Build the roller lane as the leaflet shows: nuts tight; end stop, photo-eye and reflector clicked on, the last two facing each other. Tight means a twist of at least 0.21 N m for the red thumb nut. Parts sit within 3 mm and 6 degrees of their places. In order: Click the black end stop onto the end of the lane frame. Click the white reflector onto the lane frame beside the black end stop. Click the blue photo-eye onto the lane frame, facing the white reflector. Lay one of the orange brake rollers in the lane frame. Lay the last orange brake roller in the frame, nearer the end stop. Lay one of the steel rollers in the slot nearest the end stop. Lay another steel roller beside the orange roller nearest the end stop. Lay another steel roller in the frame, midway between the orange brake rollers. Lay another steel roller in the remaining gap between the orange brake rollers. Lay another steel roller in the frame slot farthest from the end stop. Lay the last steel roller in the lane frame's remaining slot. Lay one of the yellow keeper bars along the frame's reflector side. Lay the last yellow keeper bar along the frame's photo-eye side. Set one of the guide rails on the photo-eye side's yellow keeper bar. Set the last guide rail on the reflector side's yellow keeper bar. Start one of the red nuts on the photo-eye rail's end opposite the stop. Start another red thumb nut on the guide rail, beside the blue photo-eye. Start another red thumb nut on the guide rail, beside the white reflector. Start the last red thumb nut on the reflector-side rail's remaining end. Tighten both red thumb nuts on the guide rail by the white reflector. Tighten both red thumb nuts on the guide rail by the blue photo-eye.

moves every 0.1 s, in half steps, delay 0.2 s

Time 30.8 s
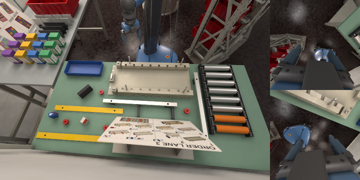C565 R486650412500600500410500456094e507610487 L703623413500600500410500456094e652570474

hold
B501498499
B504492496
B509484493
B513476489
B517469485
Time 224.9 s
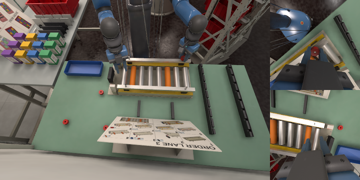C565 R474639344506598480404500471033e449610428 L565656373500600500558500419029e557607452

hold
hold
L501500499
hold
hold
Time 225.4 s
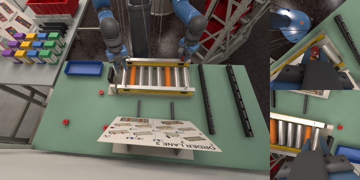C565 R474639344506598480404500471033e449610428 L565656373500600500558500419029e557607452

hold
hold
hold
L501500501500504500500
L501500501500526500500
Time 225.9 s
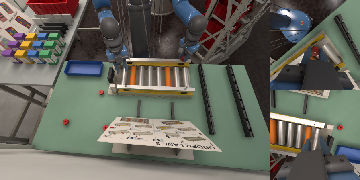C565 R474639344506598480404500471033e449610428 L565656373500600500558500418029e557607452

L501500501500554500500
L503500500500578500500
L503500500500596500500
L503500500500604500500
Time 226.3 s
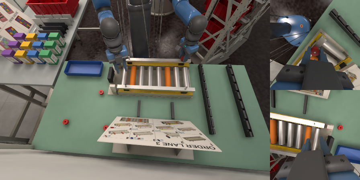C565 R474639344506598480404500471033e449610428 L565656373500600500524500403029e557607452

L503500500500604500500
L503500500500604500500
L504500499501606499500
L504500499500606500500
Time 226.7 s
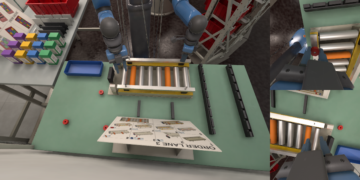C565 R474639344506598480404500471033e449610428 L565656374500600500447500415029e557607453

L503500497500604500500
L503500497501604499500
L503500497500604500500
L503500497500604500500
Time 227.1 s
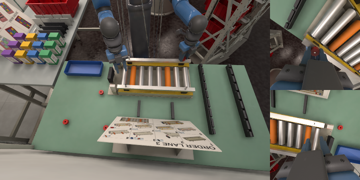C565 R474639344506598480404500471033e449610428 L565656374500600500401500489029e557607452

L503500497501606499500
L502500496500606500500
L500500497500604500500
L500500497500604500500
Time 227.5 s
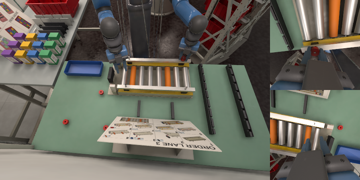C565 R474639344506598480404500471033e449610428 L565656374500600500418500557029e556607452

L500500497500606500500
L500500497500604500500
L499500499500604500500
L499500499500604500500
